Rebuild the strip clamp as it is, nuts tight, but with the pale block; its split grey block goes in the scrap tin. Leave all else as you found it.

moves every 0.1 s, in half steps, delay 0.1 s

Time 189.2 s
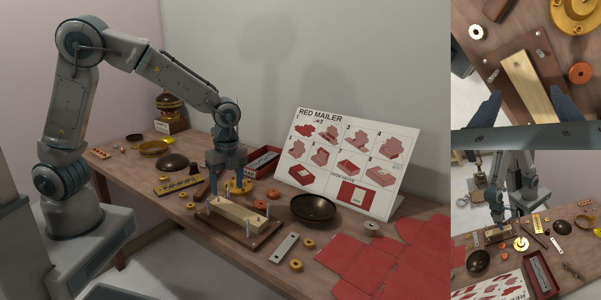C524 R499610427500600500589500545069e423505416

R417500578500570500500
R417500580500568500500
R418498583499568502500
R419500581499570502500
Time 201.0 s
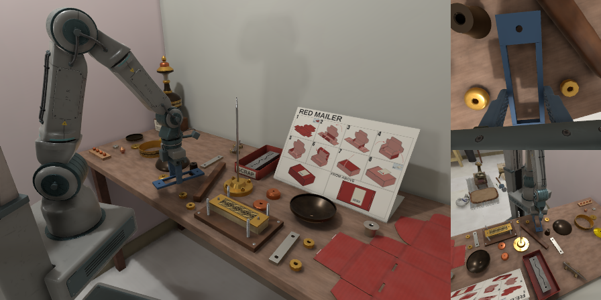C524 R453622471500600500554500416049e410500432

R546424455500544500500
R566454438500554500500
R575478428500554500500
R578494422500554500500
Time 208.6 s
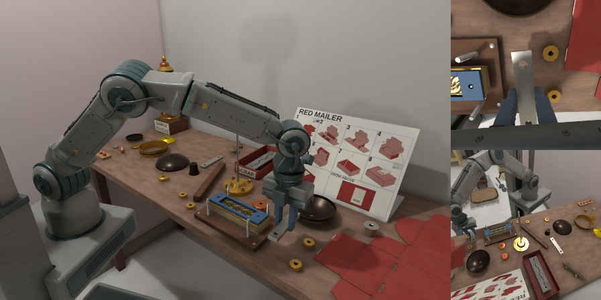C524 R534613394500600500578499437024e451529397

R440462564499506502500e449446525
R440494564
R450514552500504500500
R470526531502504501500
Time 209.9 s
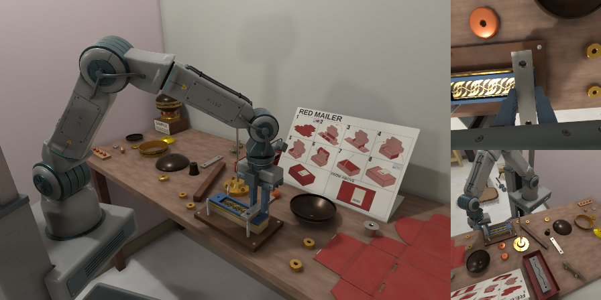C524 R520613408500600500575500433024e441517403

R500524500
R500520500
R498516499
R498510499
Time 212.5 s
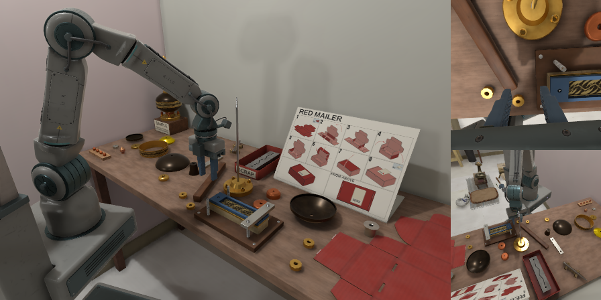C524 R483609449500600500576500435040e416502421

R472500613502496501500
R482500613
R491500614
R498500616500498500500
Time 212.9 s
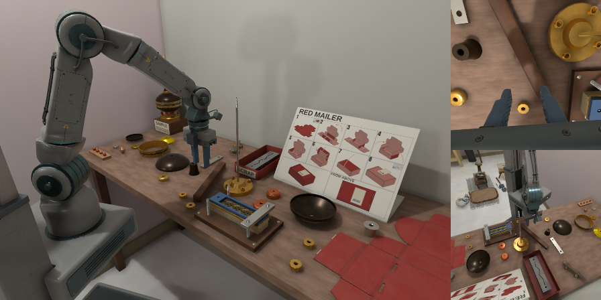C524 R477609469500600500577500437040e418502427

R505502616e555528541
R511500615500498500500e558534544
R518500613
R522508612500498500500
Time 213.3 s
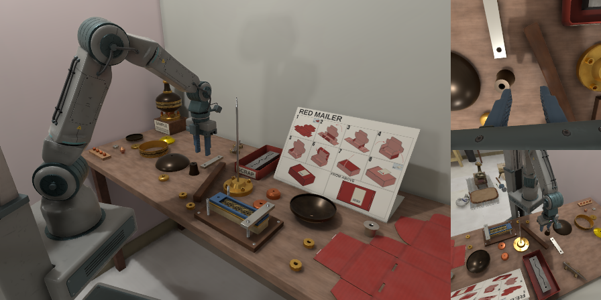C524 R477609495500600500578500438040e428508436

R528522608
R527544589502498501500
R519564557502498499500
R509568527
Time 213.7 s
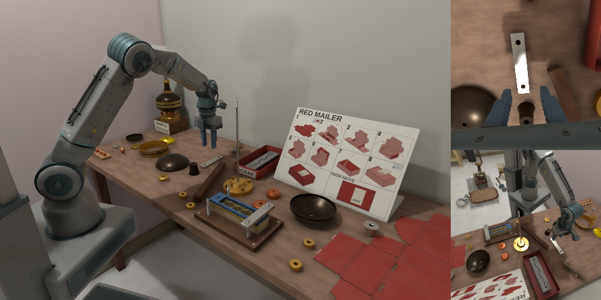C524 R481613517499600499579500438040e439518449

R504554509
R501534502
hold
hold
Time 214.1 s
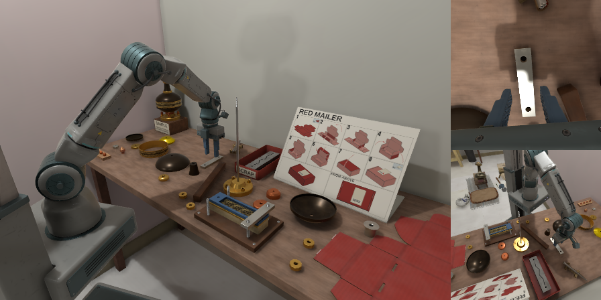C524 R482624520500600500579500439040e443523454

hold
hold
R501518498
R501536498
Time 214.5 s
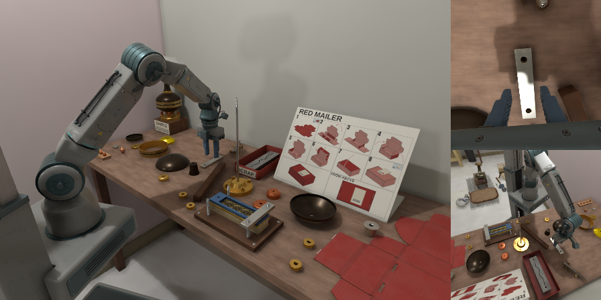C524 R482625520500600500579500439040e443523454

R501542498e519520505
R500530500
R500516500
R500506500
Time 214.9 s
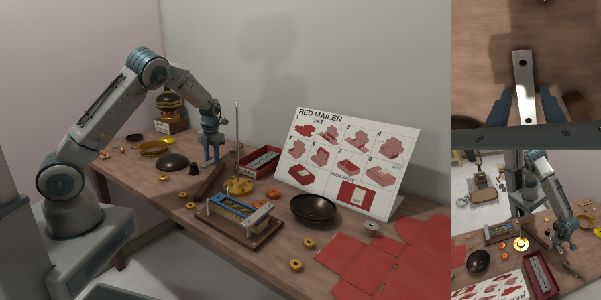C524 R482632520500600500579500439040e446526455

R500502500
R500500500500500500460
R500500500
hold
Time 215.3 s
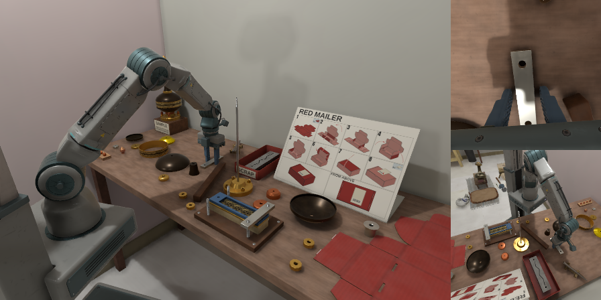C524 R482633520500600500579500439039e446527455

hold
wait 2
R500478500
R500452500
R499416498
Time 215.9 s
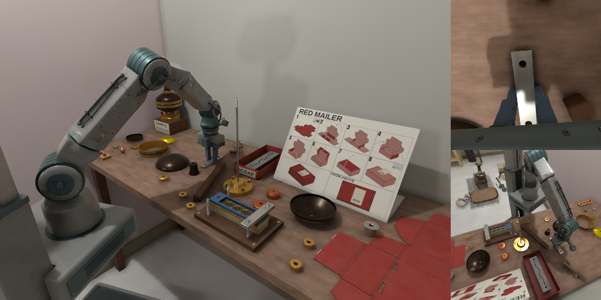C524 R482632520500600500579500439024e446526455

R498398491
R493398465
R488418432499502502500
R484448404
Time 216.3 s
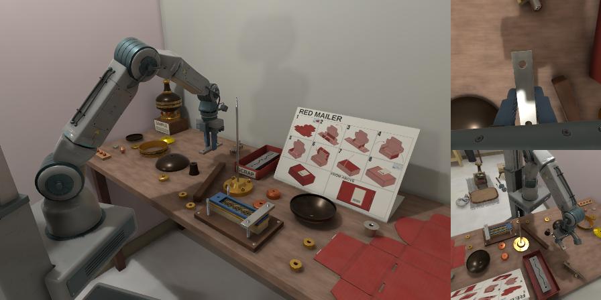C524 R482616519500600500579500439024e439518449

R485472392500504500500
R487490384e452460436
R492496383
R498500383499502502500
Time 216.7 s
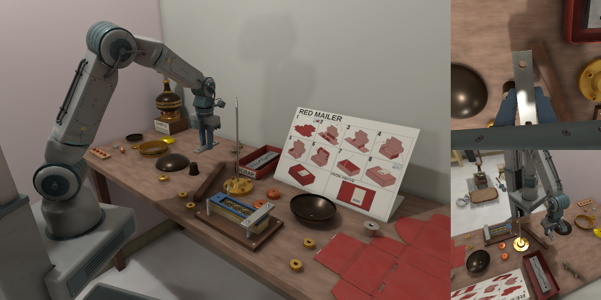C524 R479606497501600501578500437024e428508436

R504498383498504501500
R511498382
R514498383500502500500
R520500385500502500500
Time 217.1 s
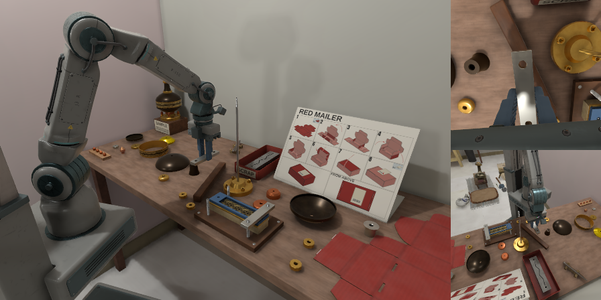C524 R480607476500600500577500436024e420503427

R524498386500504500500
R530498388
R534500389
R537506400500502500500e516508465
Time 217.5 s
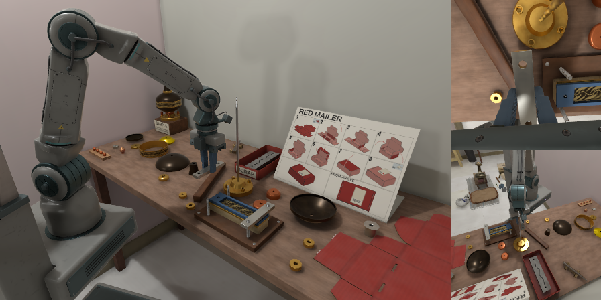C524 R486607450500600500576500435024e416502421

R534516418
R521526448500502500500
R508528479
R501520496
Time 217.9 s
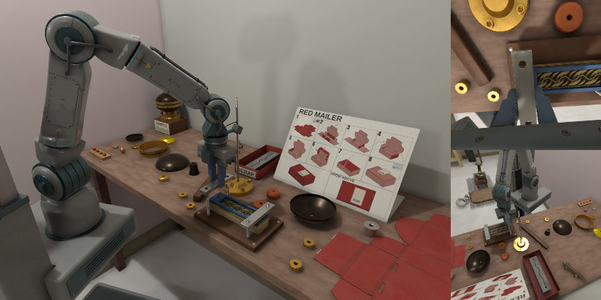C524 R492610433500600501575501434024e420504415

hold
hold
hold
R499506502500502500500
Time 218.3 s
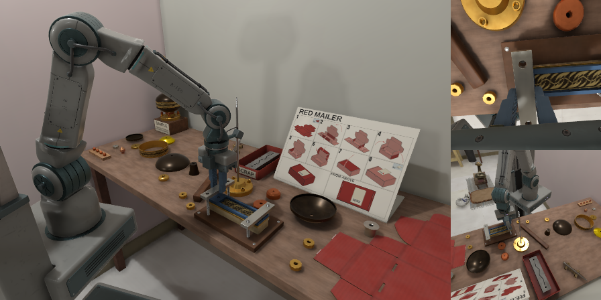C524 R492612433500600500575500434024e422504415

R499516504
R499522502
R499522502
R498520499
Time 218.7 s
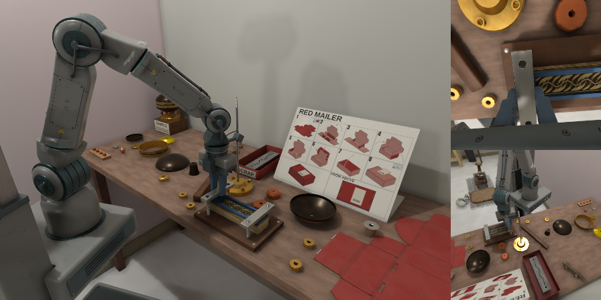C524 R493616433500600500574500433024e423505415

R498518499
R500510500
R500504500
hold
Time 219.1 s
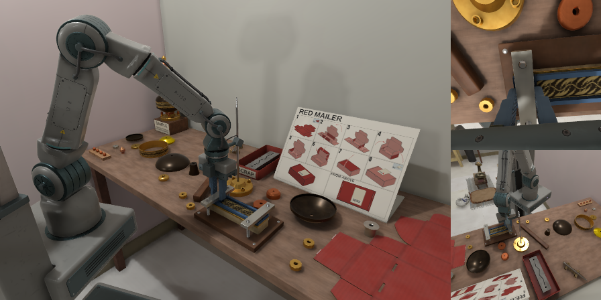C524 R492619433500600500574500433024e425506414

hold
R500502500500500500513
hold
hold
hold
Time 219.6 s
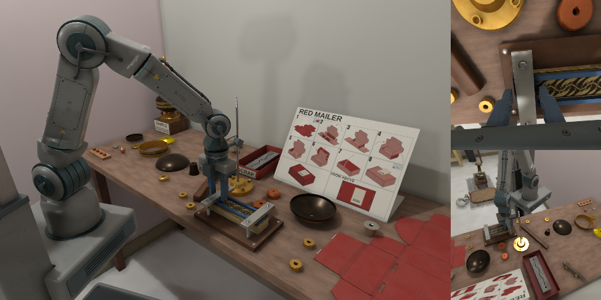C524 R492619433500600500574500433037e426506414

R500488500
R501468498500496500500
R518452488500484500505
R546450469500464500500
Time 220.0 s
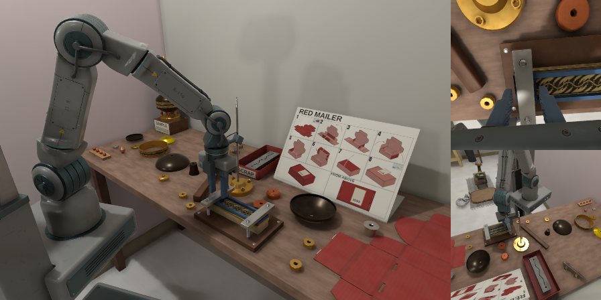C524 R493615433500600500576500435037e424505415

R574464450500452500500
R588482440500446500500e555534453
R593496437500446500500e565546448
R595502436500446500500e567552448
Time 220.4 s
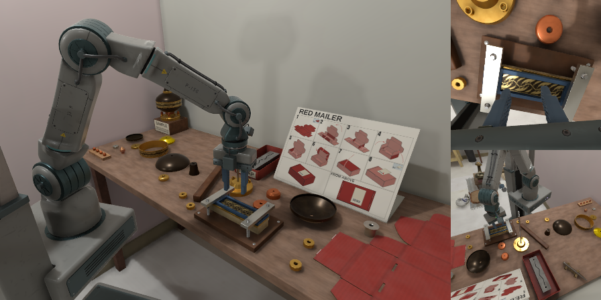C524 R507609423500600500593500463042e429508409

R595502436500446500500
R595500436500446500500
R595500436501446498500
R595500436501446498500
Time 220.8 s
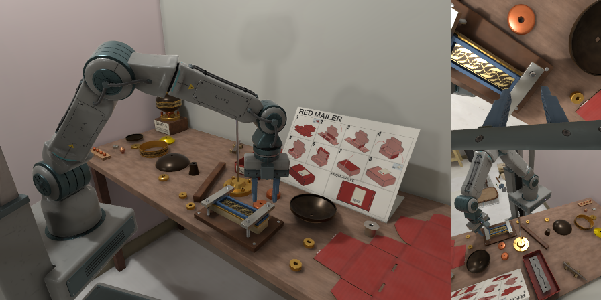C524 R524609412499600500600501495042e443520400

R593506437501446498500
R594518439500446500500
R579538448500448500500
R556560464501452498500
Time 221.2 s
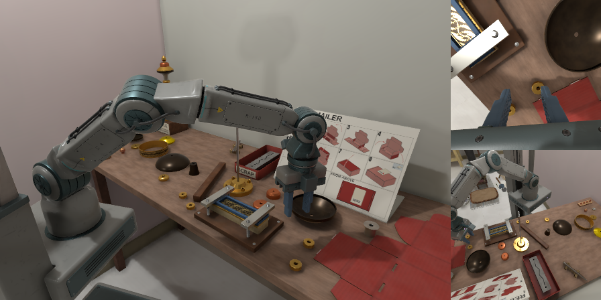C524 R546611398499600500593501537042e457537394

R529562479499466498500
R513550491499484498500
R504530499
hold
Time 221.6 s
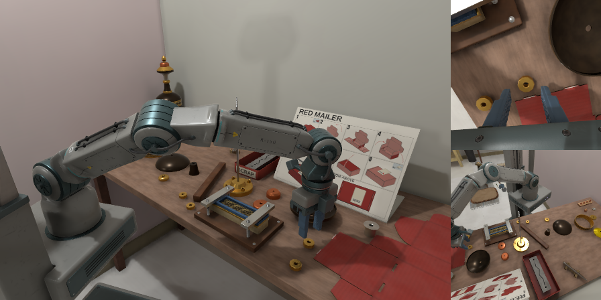C524 R551622394500600500584500554042e465549393

hold
hold
R499512498
R499524498
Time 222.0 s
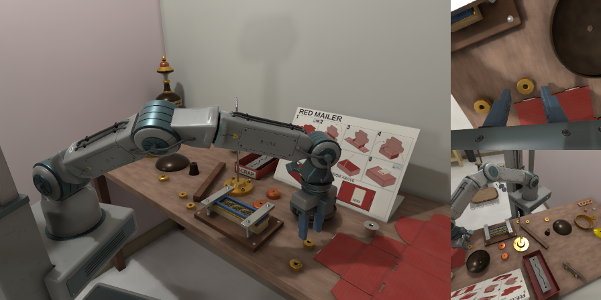C524 R551623394500600500584500554042e465549393

R501536498
R500534500
R499528502
R500518500
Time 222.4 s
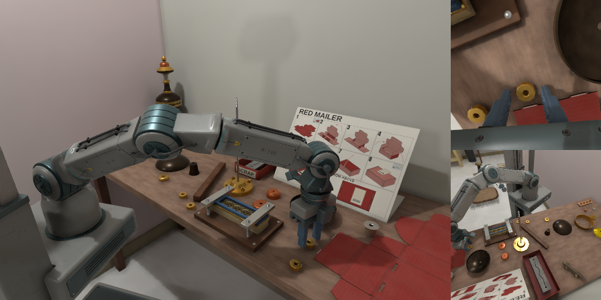C524 R551630394500600500584500554042e466551392

R500510500
R500506500
Re498504491
hold
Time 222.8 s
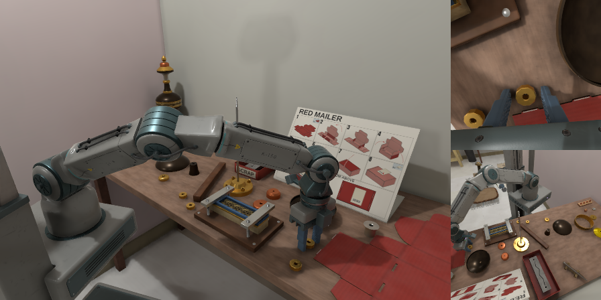C524 R551632394500600500584500554042e466552392

hold
R499498502500498500460
R499498502500498500460
R500500500500500500473
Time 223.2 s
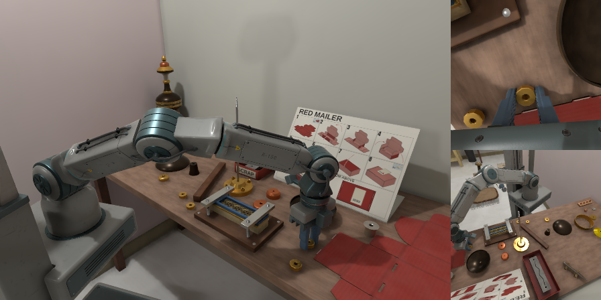C524 R551632394500600500584500554027e466553391

hold
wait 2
R500478500
R500452500500498500500
R498418501500484500500
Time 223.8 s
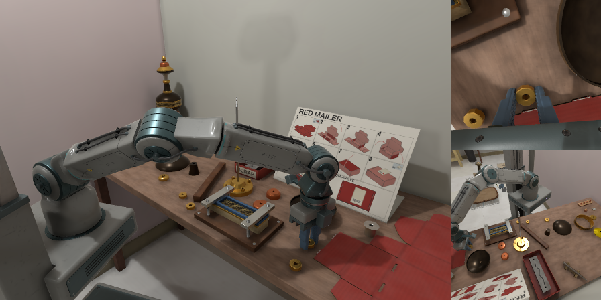C524 R551631394500600500584500554026e466553391

R494400507500466500500
R477398523500438500500
R456410544502416501500
R436438563502402501500
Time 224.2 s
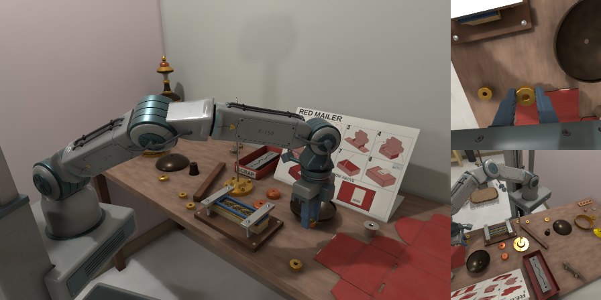C524 R550613396500600500570500572026e462545392

R425466572502402501500
R423488574500408500500e446446485
R431496566499418502500
R448498550501438502500
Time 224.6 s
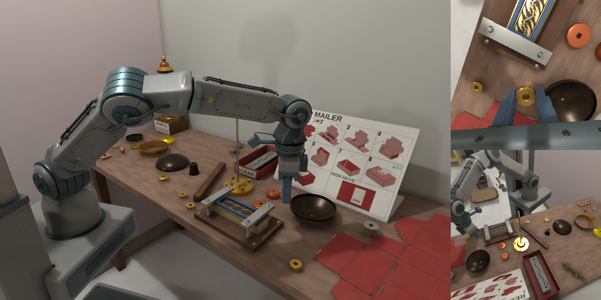C524 R536605409501600500510500599026e451531390

R467500534502458501500
R483500516502480501500
hold
R500500500500500500500
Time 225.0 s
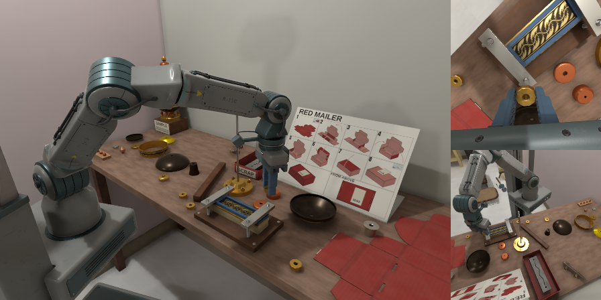C524 R528604417500600500477500597026e446527389

hold
hold
R500516500
R498532499
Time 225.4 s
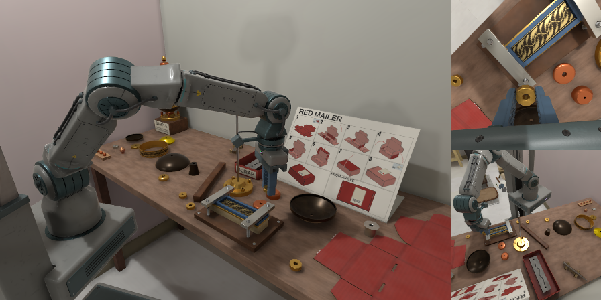C524 R528605417500600500477500597026e446527389

R498544501
R500542500
R500532500
R500520500
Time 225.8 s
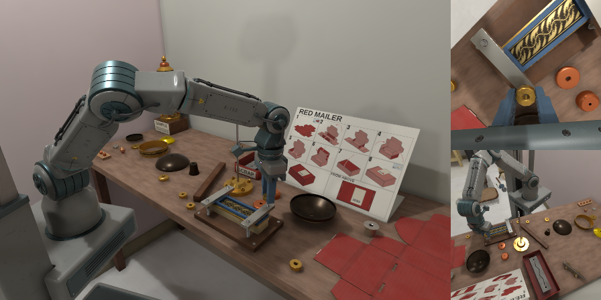C524 R527612417500600500477500597026e448529388

R500510500
hold
hold
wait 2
R498502499500542500500
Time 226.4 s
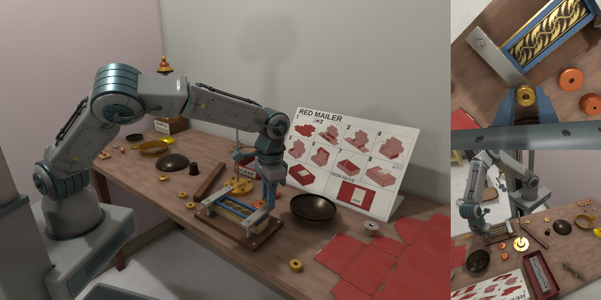C524 R528615417500600500477500597026e448530388

R498502501500586500500
R498502501500612500500
R498502501500614500500e498484529
R498502499500614500500
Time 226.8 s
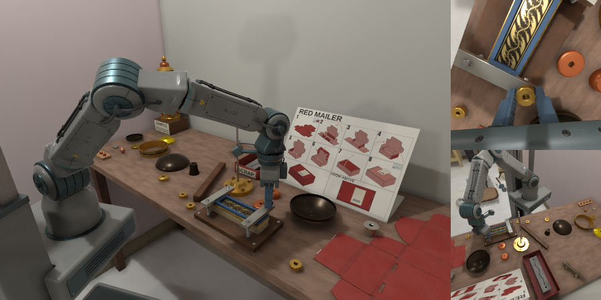C524 R528615417500600500524500597026e448527392

R498502499500614500500
R498502499500614500500
R498502501498614499500
R498502501498614501500
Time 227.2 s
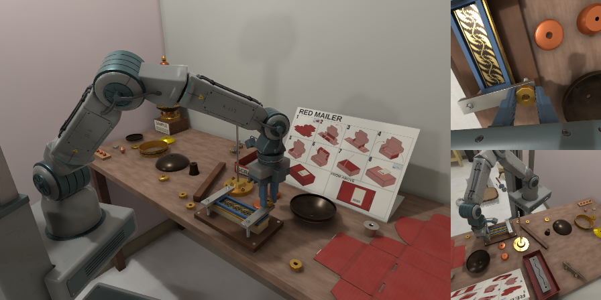C524 R528615417500600500580500560026e447524398

R499502502499614502500e501492527
R500502500498612499500
R500502500498612501500
R500502500498612501500
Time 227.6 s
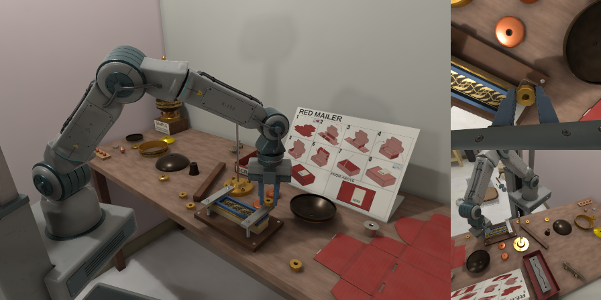C524 R528615417500600500597500476026e447522404

R500502500498612501500
R500502500498612501500
R500502500498614501500e501496527
R500502500498614501500
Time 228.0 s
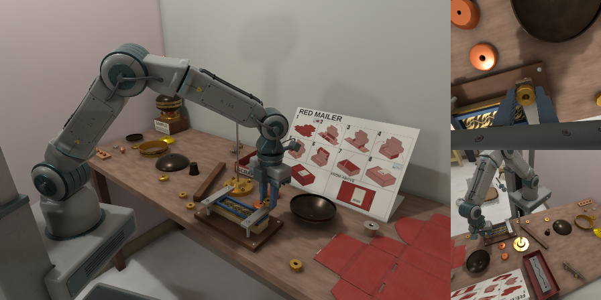C524 R528615417500600500560500420026e447521411

R500502500498612501500
R500502500498612501500
R500502500498612501500
R500502500498614501500
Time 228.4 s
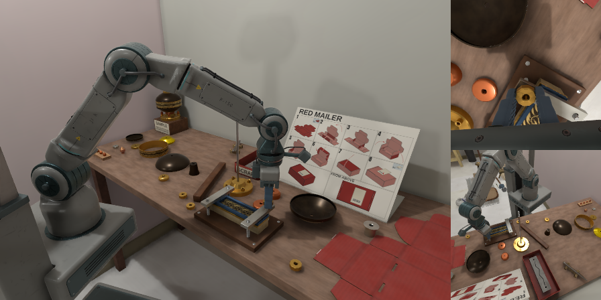C524 R528615417500600500477501403026e447520416

R500502500498612501500
R500500500498612501500e503502526
R500500500498612501500
R500500500498614501500
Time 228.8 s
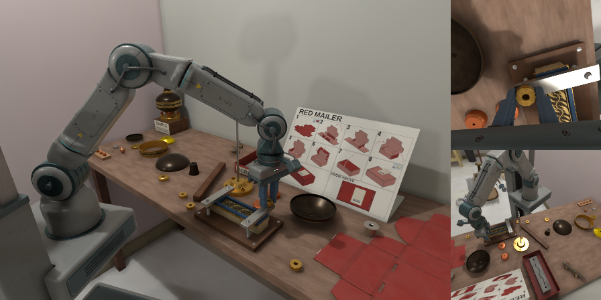C524 R528615417501600501415501447026e448520422

R500500500498614501500
R500500500498612501500
R500500500498612501500
R500500500499612502500e505508526
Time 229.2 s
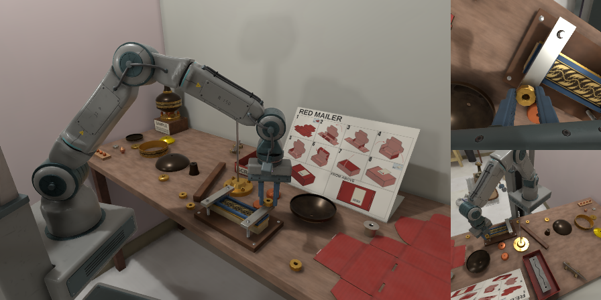C524 R528615417501600500403501523026e448520428

R500500500499612502500
R500500500499612502500
R500500500499612502500
R500500500499608502500
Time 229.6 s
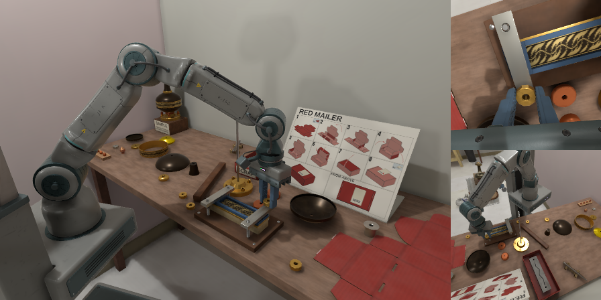C524 R528615417501600500439500579026e448522434

R500500500499596502500e506510523
R500500500499566502500
R500500500499536502511
hold
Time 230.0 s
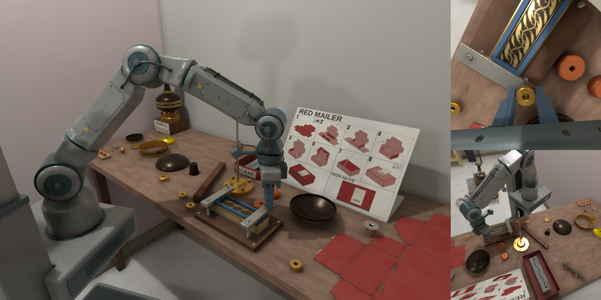C524 R528615417501600500505500600026e449523439

hold
hold
R498500499500492500500
R498500499500458500500
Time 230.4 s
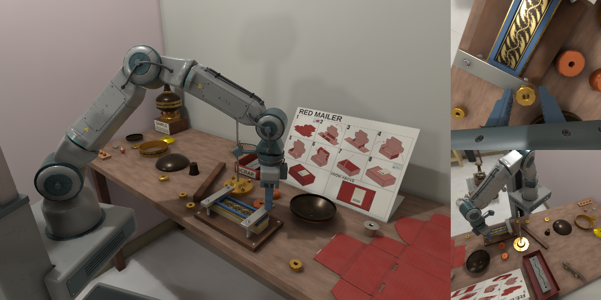C524 R528615417500600500514500599037e449524440

R498500499500418500500
R500500500502394501500
R500500500502388501500
R500500500500388500500
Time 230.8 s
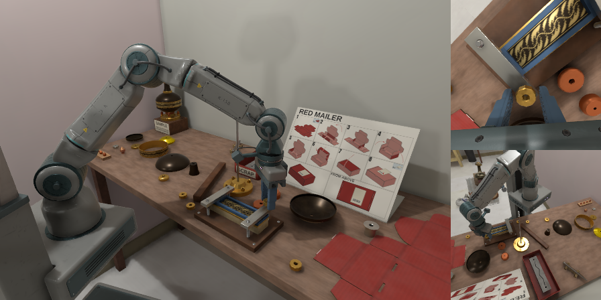C524 R528615417500600500468500595037e449523436

R500500500500390500500e495492465
R499500502502390501500
R500500500502390501500
R500500500502388501500
